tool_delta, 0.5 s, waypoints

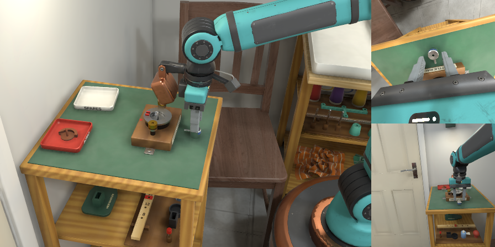R 48 634 838, 0 100 0, -18 0 -98, 40. Camera 1523, 2 61 79, 100 -3 0

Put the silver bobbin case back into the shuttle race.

R500500521500500500500
